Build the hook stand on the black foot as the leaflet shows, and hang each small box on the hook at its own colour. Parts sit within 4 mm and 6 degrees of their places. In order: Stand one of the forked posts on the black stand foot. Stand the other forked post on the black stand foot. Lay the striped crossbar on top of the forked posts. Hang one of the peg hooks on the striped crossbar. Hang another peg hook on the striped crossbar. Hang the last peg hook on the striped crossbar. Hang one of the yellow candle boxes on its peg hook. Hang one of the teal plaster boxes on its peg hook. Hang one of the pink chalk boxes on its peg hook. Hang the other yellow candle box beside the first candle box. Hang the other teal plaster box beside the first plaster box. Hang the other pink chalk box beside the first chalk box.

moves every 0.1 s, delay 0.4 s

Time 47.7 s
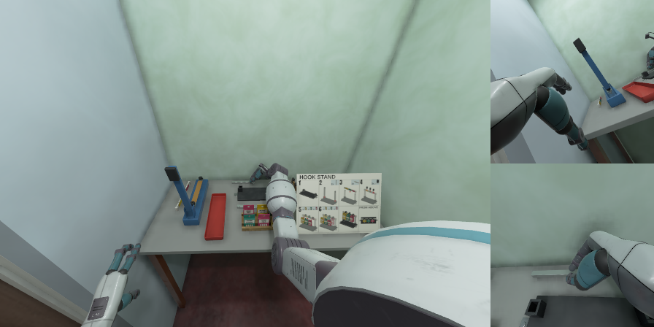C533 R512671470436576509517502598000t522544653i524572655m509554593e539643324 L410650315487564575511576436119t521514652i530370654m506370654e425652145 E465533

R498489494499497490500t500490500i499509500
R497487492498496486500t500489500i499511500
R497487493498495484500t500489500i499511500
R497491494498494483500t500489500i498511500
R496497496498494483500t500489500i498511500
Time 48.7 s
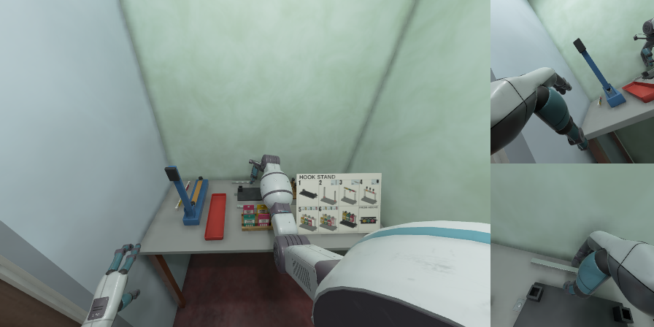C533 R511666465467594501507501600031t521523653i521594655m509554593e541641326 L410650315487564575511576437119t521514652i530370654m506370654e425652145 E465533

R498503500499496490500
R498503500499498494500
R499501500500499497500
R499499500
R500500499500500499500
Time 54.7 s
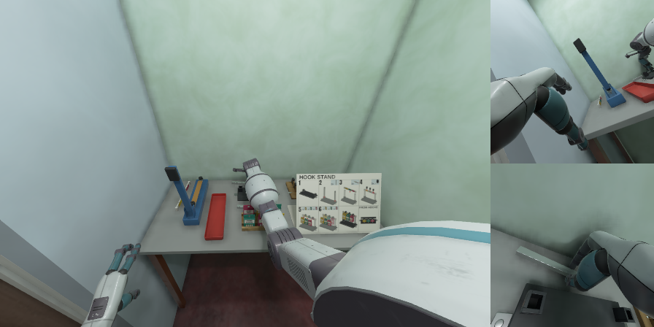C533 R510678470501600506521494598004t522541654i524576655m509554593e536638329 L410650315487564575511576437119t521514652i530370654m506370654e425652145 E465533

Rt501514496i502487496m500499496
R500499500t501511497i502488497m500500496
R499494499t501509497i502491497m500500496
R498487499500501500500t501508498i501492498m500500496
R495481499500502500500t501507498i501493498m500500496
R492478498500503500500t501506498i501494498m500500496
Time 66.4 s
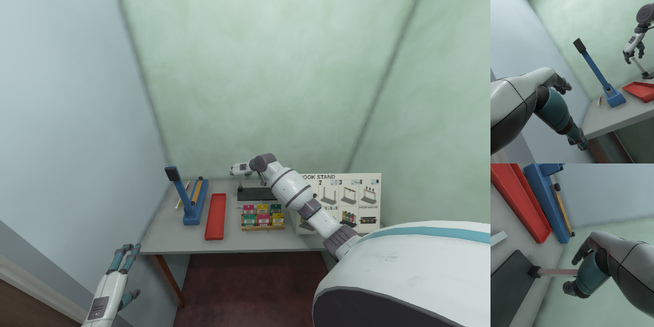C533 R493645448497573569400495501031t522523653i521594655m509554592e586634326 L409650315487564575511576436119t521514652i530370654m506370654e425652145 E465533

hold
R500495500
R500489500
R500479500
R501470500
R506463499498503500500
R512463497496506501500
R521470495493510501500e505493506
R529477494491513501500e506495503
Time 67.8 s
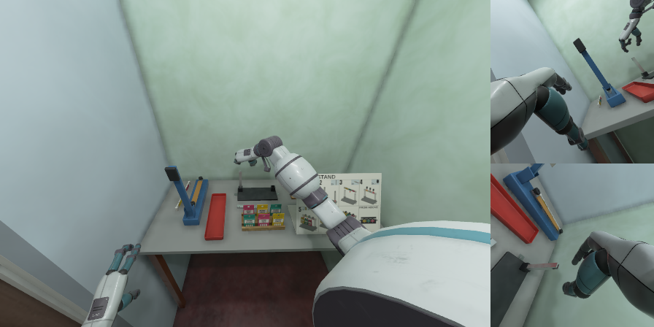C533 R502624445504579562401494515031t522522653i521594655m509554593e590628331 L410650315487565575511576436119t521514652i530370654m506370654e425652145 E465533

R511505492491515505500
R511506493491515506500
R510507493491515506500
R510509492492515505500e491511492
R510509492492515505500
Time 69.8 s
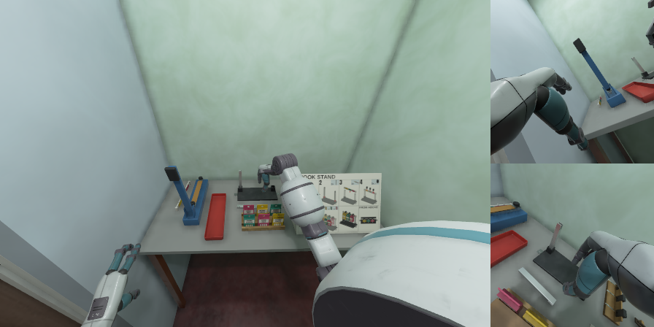C533 R523649425485599502478495598031t522522653i521594655m509554593e575651305 L410650315487565575511576436119t521514652i530370654m506370654e425652145 E465533

R500520498
R500510500
R500505500
hold
hold
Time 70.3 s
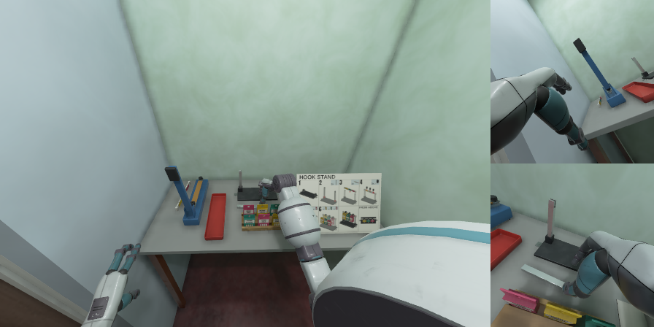C533 R523667421472596502501498600031t522522653i521594655m509554593e566660290 L410650315487565575511576436119t521514652i530370654m506370654e425652145 E465533

hold
Re509498502
Re527493505
R500500500e539489507
Re543486509
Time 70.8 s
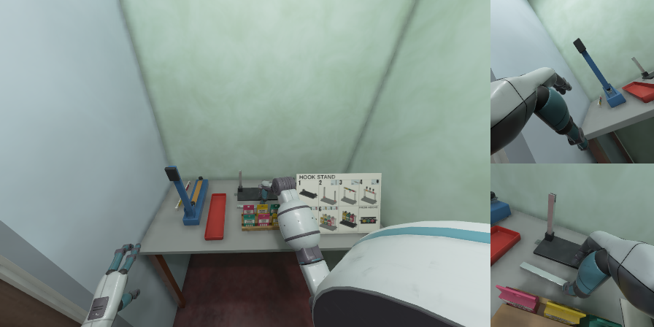C533 R523670421472596502501498600031t522522653i521594655m509554593e566660289 L409650315487564575511576436119t521514652i530370654m506370654e425652145 E465533

Re542484510
Re541481512
Re540479513
Re538477513
R500500500e536475514
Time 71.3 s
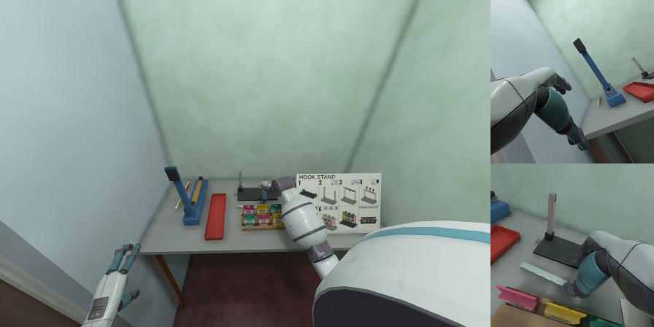C533 R522670421473596502501498600031t522522653i521594655m509554593e580656292 L410650315487565575511576436119t521514652i530370654m506370654e425652145 E465533

Re534473516
R500500500e533472516
Re531471517
Re528469517
R500500500e526468518
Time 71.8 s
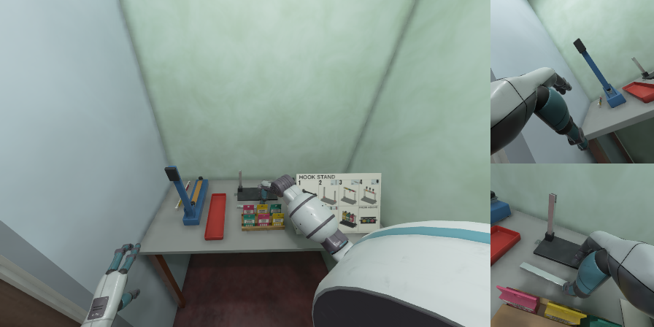C533 R522670421472596502501498600031t522522653i521594655m509554593e601645299 L409650315487564575511577437119t521514652i530370654m506370654e425652145 E465533

Re523467519
Re521467518
Re519466519
R500499500e516466519
Re514467518
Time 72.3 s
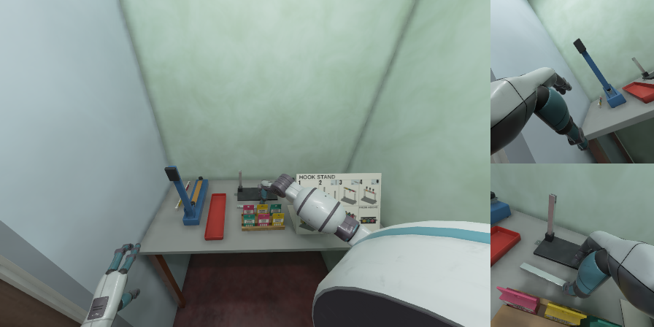C533 R522670421472596503501498600031t522522653i521594655m509554593e617628308 L410650315487564575511576437119t521514652i530370654m506370654e425652145 E465533

Re511466518
Re509468517
R500500500e506470517
Re505471516
R500499500500500500500e504472515
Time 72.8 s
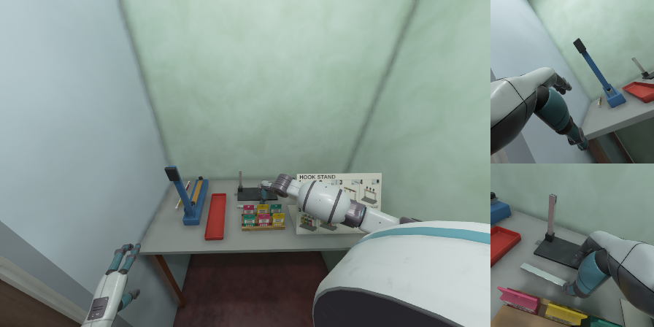C533 R522670421472596503501498600031t522522653i521594655m509554593e626611317 L410650315487564575511577437119t521514652i530370654m506370654e425652145 E465533

R500499500e502474514
Re501477513
R499499501e500479512
Re499480511
Re499481510
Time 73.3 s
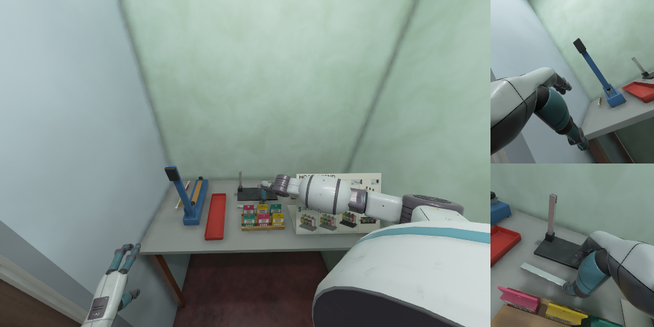C533 R522670421472596503501498600031t522522653i521594655m509554593e630595326 L409650315487564575511576436119t521514652i530370654m506370654e425652145 E465533

Re499484508
hold
hold
hold
hold
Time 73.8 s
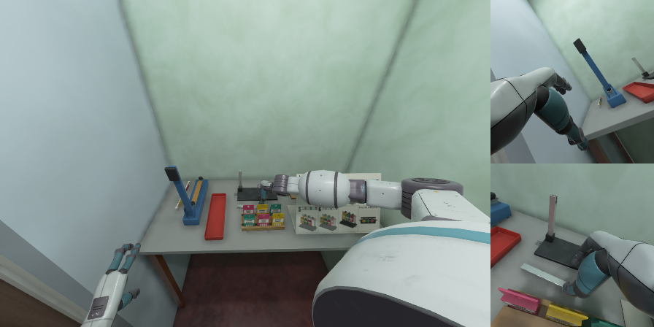C533 R522670421472596503501498600031t522522653i521594655m509554593e630584332 L409650315487564575511576436119t521514652i530370654m506370654e425652145 E465533

hold
R501506498
R501512496500501500500
R501516495
R501515497
R501513499
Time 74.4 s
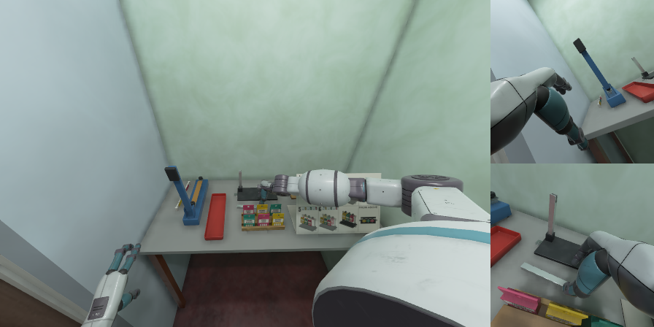C533 R522670421472596502501498600031t522522653i521594655m509554593e630582333 L409650315487564575511576436119t521514652i530370654m506370654e425652145 E465533

R500511499
hold
hold
R500501500
hold
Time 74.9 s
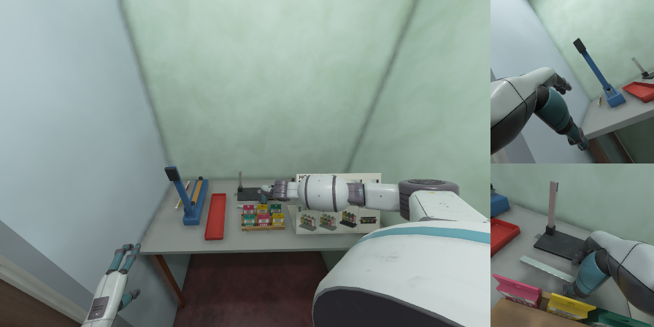C533 R523678419472596503502498600031t522522653i521594655m509554593e629585332 L409650315487564575511576436119t521514652i530370654m506370654e425652145 E465533

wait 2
Rt500503500i501496500
Rt500505500i501495500
Ri501495500
Rt499505500i500495500
Rt499504500i500495500
Rt499504500i500495500
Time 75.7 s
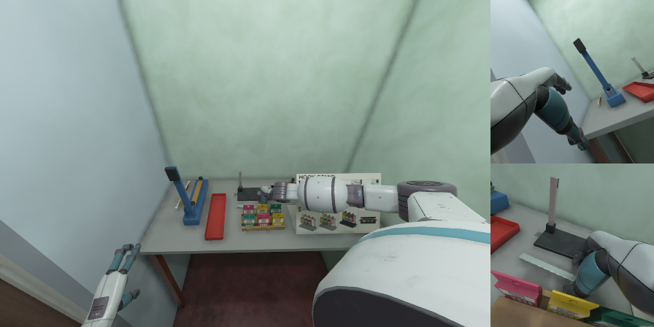C533 R523679419472596502502498600030t522523653i522593655m509554593e628586332 L409650315487564575511576436119t521514652i530370654m506370654e425652145 E465533

Rt500505500i501495500
Rt500505500i501495500
Rt500506500i501495500
Rt499506500i500495500
Rt499506499i500496500
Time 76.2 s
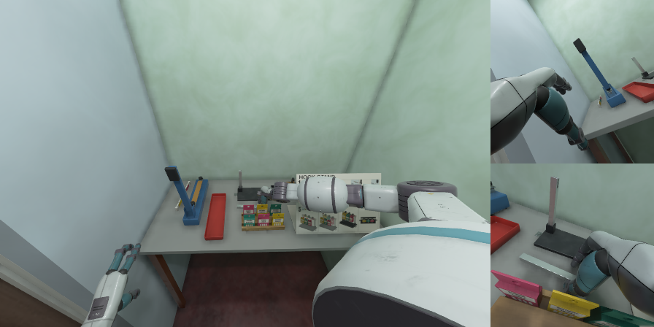C533 R523679419472596502502498600021t522527653i523585655m509554593e628586332 L409650315487564575511576437119t521514652i530370654m506370654e425652146 E465533

Rt499506499i500495500
Rt500506499i501495500
Rt500504500i501495500
Rt500504500i501495500
Rt500499500i500499500
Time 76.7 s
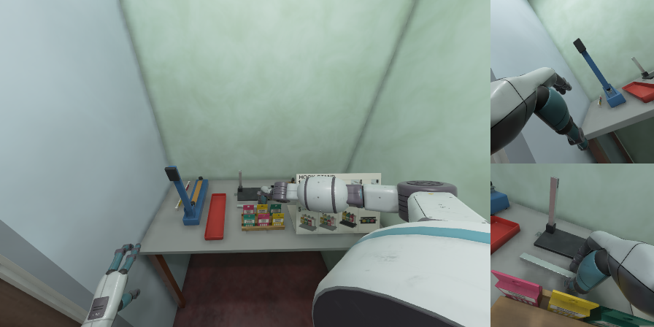C533 R523679419472596502502498600011t522534654i523577655m509554593e628586332 L409650315487564575511576437119t521514652i530370654m506370654e425652146 E465533

Rt500505498i500495498m500500499
Rt500510497i501490496m500500496
Rt501514496i502487495
Rt501511498i502490497m500500496
Rt501507499i501495499m500500496
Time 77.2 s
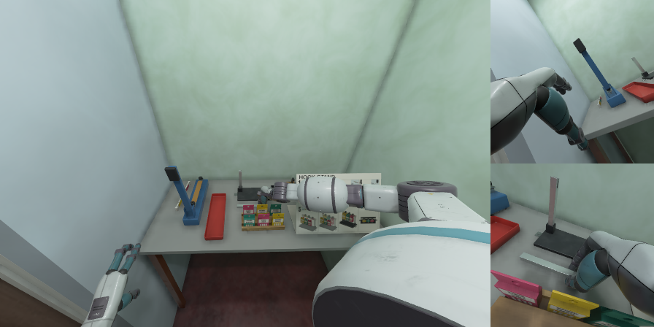C533 R523679419472596503502498600005t522538653i524572655m509554593e628586332 L409650315487564575511576437119t521514652i530370654m506370654e425652145 E465533

Rt501505499i501496499m500500496
Rm500500496
Rm500500496
Rm500500496
R500497500500500501500t500504499i500496499m500501497
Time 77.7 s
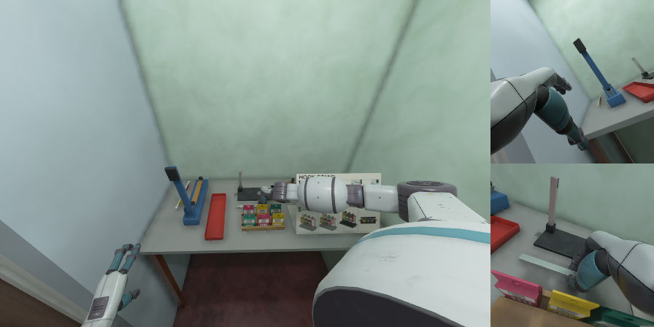C533 R523679419472596503502498600003t522540653i525571655m509554587e628586332 L409650315487564575511576437119t521514652i530370654m506370654e425652145 E465533

R499491500500500503500t500503499m500501499
R497485500500500504500t500502499i500497499m500500501
R495480500500500506500m500500503
R494477500500500507500
R492477500500500507500t501503500m500500502
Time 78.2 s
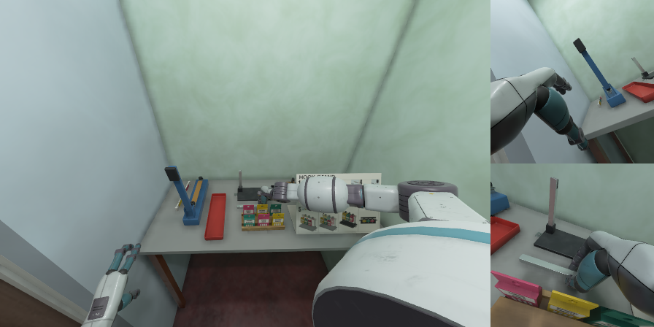C533 R523678419471596503502498600004t521539653i524572655m509555581e629586332 L409650315487564575511576436119t521514652i530370654m506370654e425652145 E465533

R490478500500500507500m500500502
R489480500499500507500
R488481500499500507500
R488483500500500506500
R488486499500500506500e500495502
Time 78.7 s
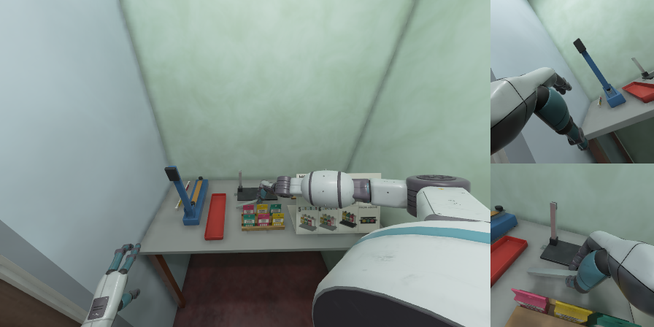C533 R519667419461592503502498600004t521538653i524571655m509555584e632581332 L409650315487564575511577437119t521514652i530370654m506370654e425652145 E465533

R488488499500500505500
R490490500500500504500
R492493500500500504500
R494495500
hold
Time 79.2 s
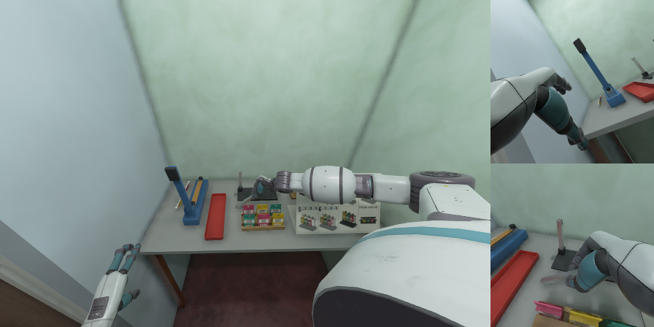C533 R512658419450587502502499600004t522538653i524571655m509555585e632578332 L409650315487564575511576436119t521514652i530370654m506370654e425652145 E465533

R499499500500500501500
hold
hold
hold
Rt501505499i501496499m500500499
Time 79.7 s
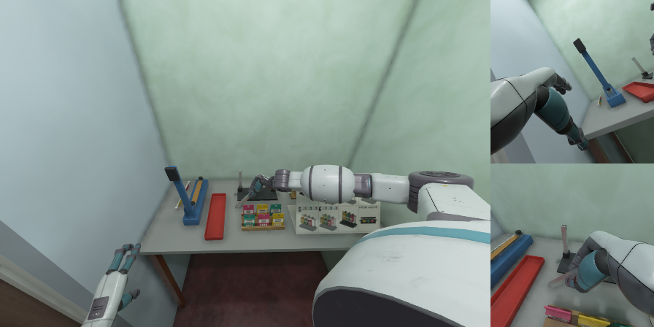C533 R509655419447585502503499600004t522538653i524571655m509555585e632578332 L409650315487564575511576437119t521514652i530370654m506370654e425652145 E465533

Rt501506499m500500498
Rt501507498i501494498m500500497
Rm500500497
Rm500500497
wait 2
R500493500
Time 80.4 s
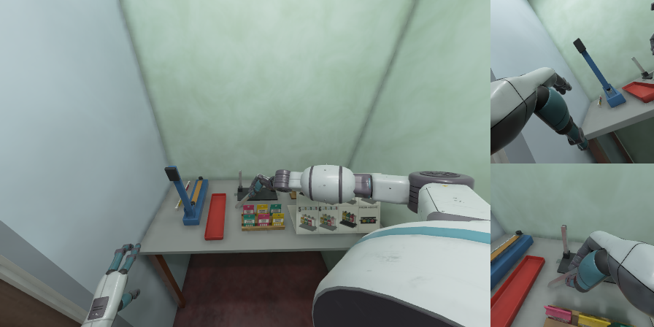C533 R509655419446584502503499600003t522539653i524571655m509555583e632578332 L409650315487564575511576436119t521514652i530370654m506370654e425652145 E465533

R500485500
R500474500500499499500t501507498i501493498m500501499
R501468500500497498500t501506499i501494499
R504473502500492495500t501507499
R506485503500486492500i501493498
R507493503500483491500t501508498i501492497
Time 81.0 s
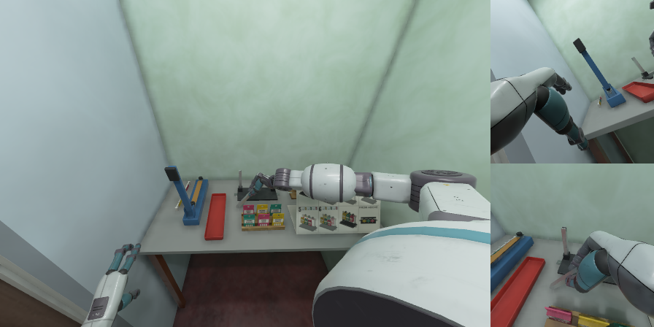C533 R509652419446584502503499600003t522539653i524571655m509555580e632577332 L409650315487564575511576436119t521514652i530370654m506370654e425652145 E465533

R508496503501483491500t501510497i501490496m500500499
R508496502501483490500t502512497i502489497
R509496503500483490500t501510497i501491497
R509495503500483490500t501508498i501492498
R510496504501483490500t501509498i501490497
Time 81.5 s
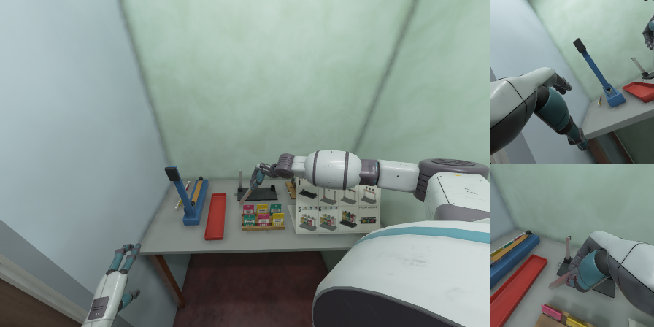C533 R511641419456590494485499599004t522539653i524571655m509556580e634569334 L409650315487564575511576436119t521514652i530370654m506370654e425652145 E465533

R513495505501483490500t502511497i502489496
R517492507502483491500t502513497i502488496
R520490510504483492500t502514496i502487495
R521489512505483492500t502512496i502489496
R517491511506484492500t501507498i501493498
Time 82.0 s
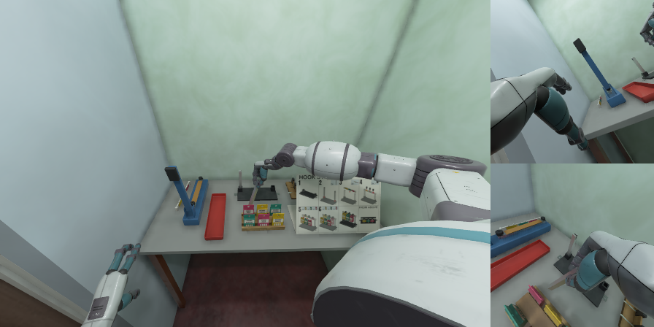C533 R517639420477596485455503589003t522540653i524571655m509556579e632568336 L409650315487564575511576436119t521514652i530370654m506370654e425652145 E465533

R512492510507484493500t501506499i501494499
R508494508508484494500t501508498i501493498
R506495507508484494500t501506498i501494498
R506497506508483494500t501507498i501493498
R505497505508483494500i501494498m500500501
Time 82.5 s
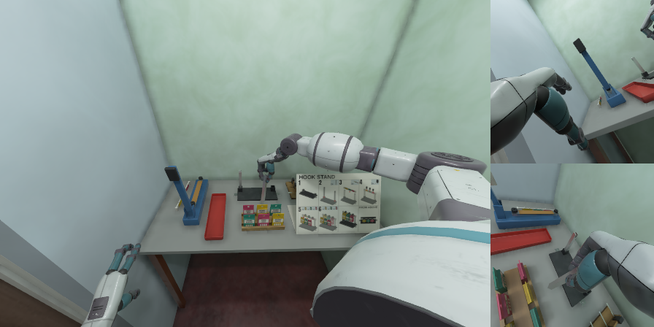C533 R528635426497599489431506572003t522540653i524571655m509556579e631566337 L409650315487564575511576437119t521514652i530370654m506370654e425652145 E465533

R504497505508484494500i501493498
R504496505508484494500i501494498
R505497505508484494500
R505497506508484494500
R505497506508484494500
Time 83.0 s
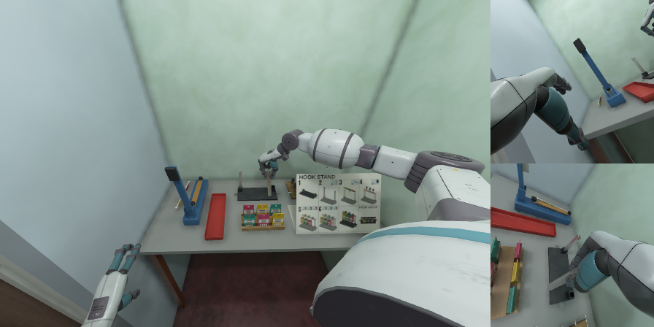C533 R532633430510599506413506548004t522539653i524571655m509556579e631566337 L409650315487564575511576436119t521514652i530370654m506370654e425652145 E465533

R505498507508484494500
R506505513507486495500
R506512519505490496500
R504515519503494498500i501493498
R502512515501498499500t502509498i501492497
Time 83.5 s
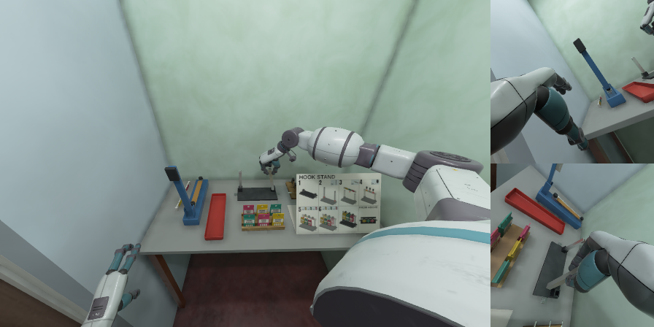C533 R535631434516596525403511522004t522539653i524571655m509556579e630566338 L409650315487564575511576436119t521514652i530370654m506370654e425652145 E465533

R501507508t502507498i501493498m500500499
R500502503i501494499
R500500500t501506499
Ri501494498m500500501
hold
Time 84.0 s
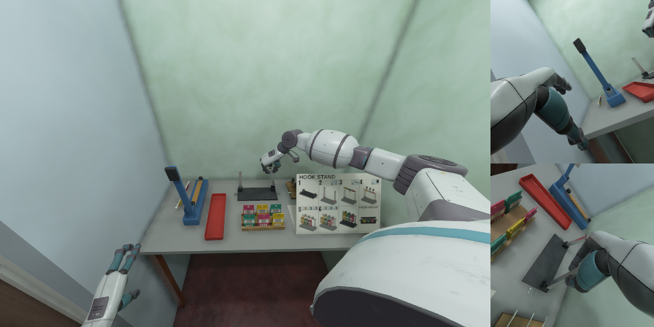C533 R537636442517592535401516506004t522539653i524571655m509556580e626571340 L409650315487565575511576436119t521514652i530370654m506370654e425652145 E465533

hold
R501502500502497501500e503495499
R502504499503495502500
R503505499503494503500t501507498i501493498
R502505499503495503500i501494498
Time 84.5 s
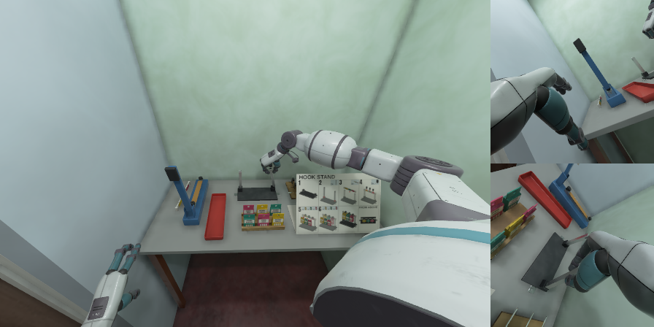C533 R538636443517592535402516507004t522539653i524571655m509556579e626572341 L409650315487564575511576437119t521514652i530370654m506370654e425652145 E465533

R501505500
R500503499500499500500t500506498
R499502499
R499502499
R499501499499500501500
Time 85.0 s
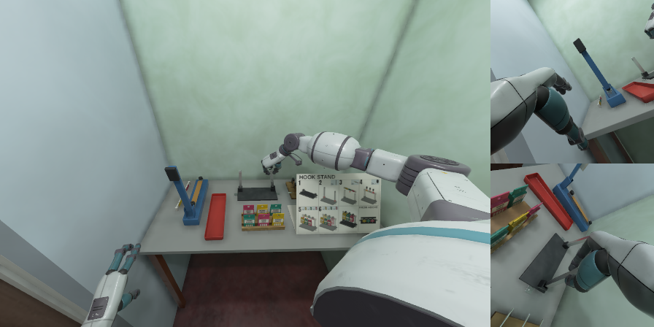C533 R538638443511591540401512500004t522539653i524571655m509556580e628570339 L409650315487564575511576437119t521514652i530370654m506370654e425652145 E465533

R501499501498500503500
R505497505495500505500
R508496509493500507500
R510497511492500508500
R510499511492500508500
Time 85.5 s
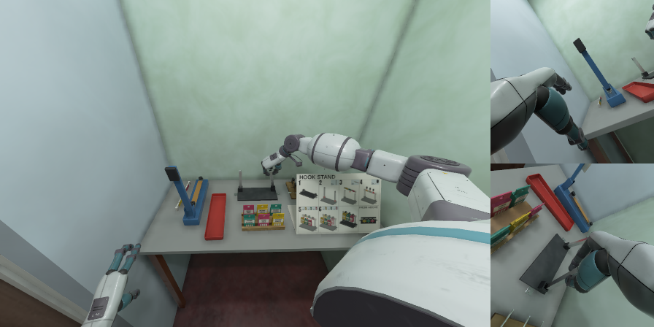C533 R538639442511591540401512499004t522539653i525571655m509556580e628570339 L410650315487564575511576436119t521514652i530370654m506370654e425652145 E465533

R509501510492500507500
R509502509493500506500t502508499i501493498
R508504508495500505500t502509498i501491497m500500499
R507507508496500504500t501511498i501490497
R506512506497500502500t502512497i502488496
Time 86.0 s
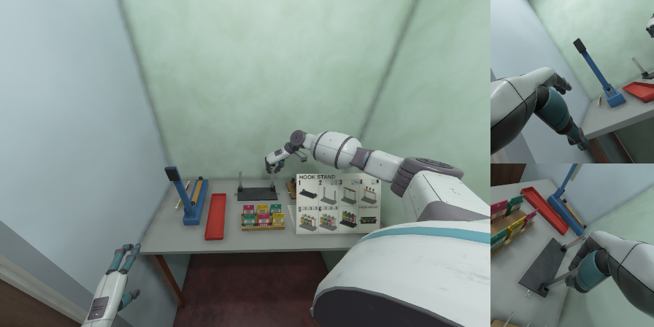C533 R541638446499596528400499498004t522539653i525571655m509556580e625573340 L409650315487564575511576436119t521514652i530370654m506370654e425652145 E465533

R504515505498500501500t502513496i502487496
R503514503t502513496i502486495
R500513501
R500513500
R500514501499500500500
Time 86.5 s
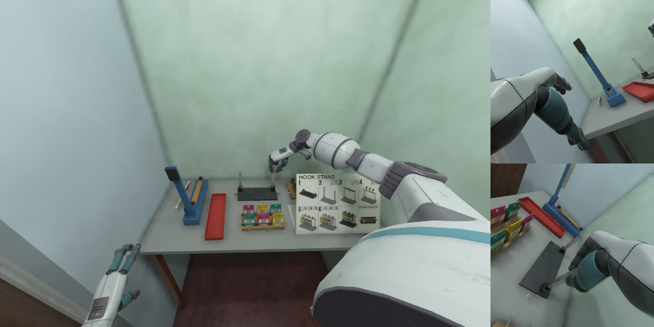C533 R545640450490598519401490498003t521540653i524571655m509556579e621578343 L410650315487565575511576436119t521514652i530370654m506370654e425652145 E465533

hold
R500514502
hold
hold
R500507500
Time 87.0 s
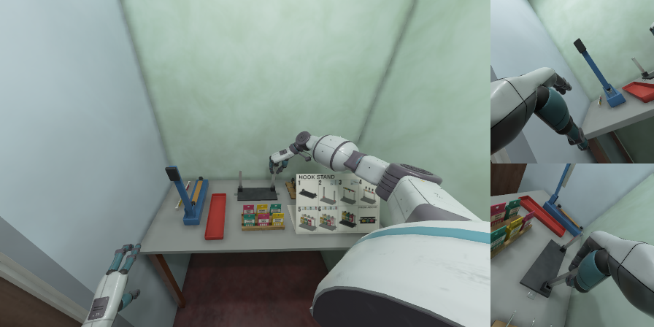C533 R546642451489597520401489498003t521540653i524570655m509556578e620580344 L410650315487564575511577437119t521514652i530370654m506370654e425652147 E465533

R499500500500500499500
R497496499502501498500
R495494496504501496500
R492495491507502492500t501510498i502491498
R488499487510502488500i502490497e512482496
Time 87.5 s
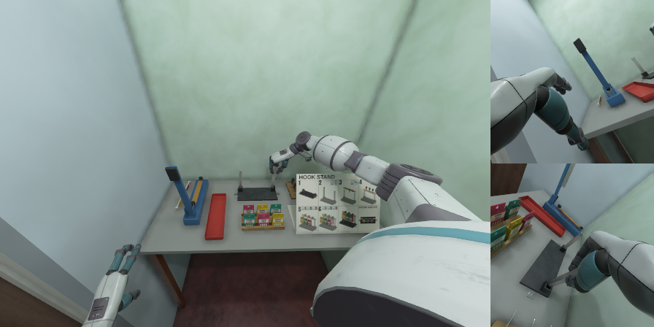C533 R546642451489597519401489498003t521540653i524570654m509556577e620580343 L410650315487564575511576436119t521514652i530370654m506370654e426652146 E465533

R487502486510502487500
R488502489510502488500t501512497i501488496
R491503492507502491500t502513496i502487495
R494503495505501495500t502514496
R498501497503500497500t502512497i502489496
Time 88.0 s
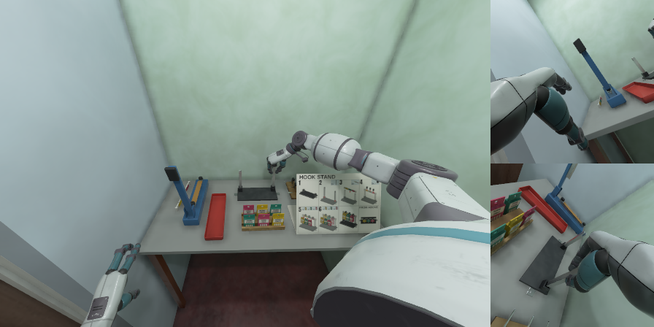C533 R543640448501596529400501501003t521540653i525571655m509556579e625574340 L409650315487564575511577437119t521514652i530370654m506370654e425652145 E465533

Rt501507498i500493498
Rt501506498i500495498
R500501500i501494498
Rm500500501
Rt501508498i501493498
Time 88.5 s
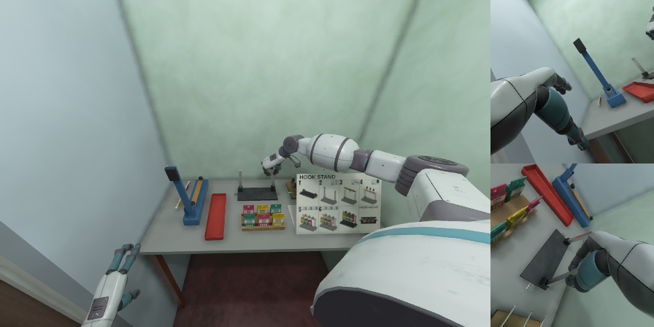C533 R539641444516590541401515504003t521540653i525570655m509556579e627571339 L410650315487564575511577437119t521514652i530370654m506370654e425652145 E465533

Rt501509498i501491497
Rt501510498i501490497m500500499
hold
R500503500501500501500
R501505499502501501500t501508498i501493498
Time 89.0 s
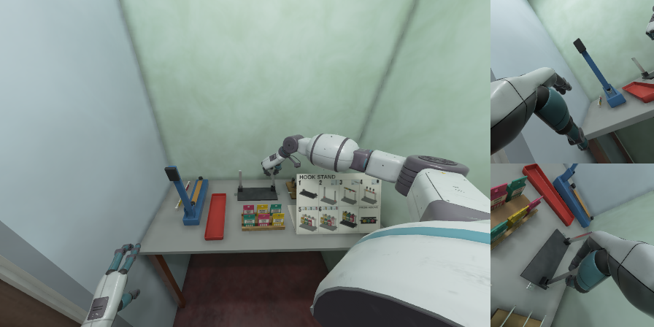C533 R539641444516590541401515504004t521539653i525571655m509556579e627571339 L410650315487564575511576437119t521514652i530370654m506370654e425652145 E465533

R501506499502501501500t502506498i501494498m500500501
R501505499502501501500
R500504499
R500503500t501508498i501493498
R499502499t501510498i501491497
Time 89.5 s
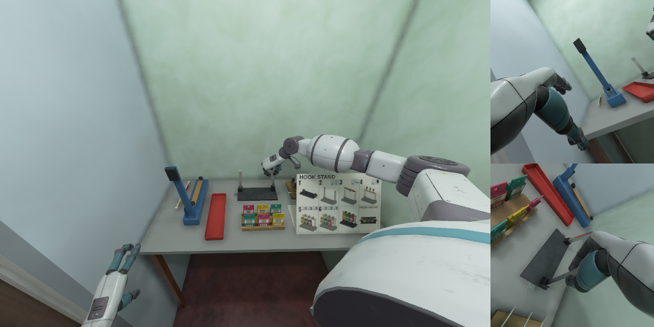C533 R539642444515590542401515505004t521539653i524571655m509556578e628570339 L410650315487564575511576436119t521514652i530370654m506370654e425652145 E465533

R498502498
R498501498499500501500
R500500500497500503500
R504499504495500505500m500500499
R507498507493500507500
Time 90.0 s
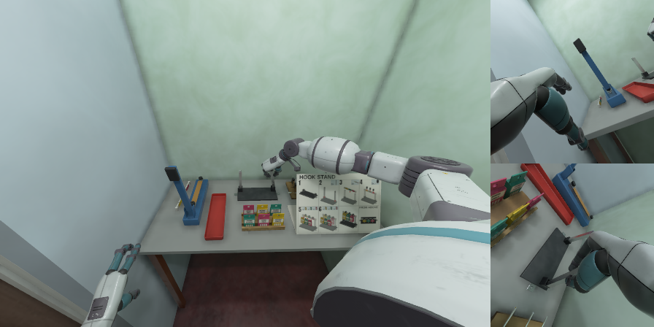C533 R539644444515589543401514506004t521539653i524570655m509556579e629570338 L410650315487564575511576437119t521514652i530370654m506370654e425652145 E465533

R508497509492500508500
R508497510492500508500
R508499509493500507500t502511497i502489496
R507501508493500506500t502513497i502488496
R507503507494500505500t502511497i502489497
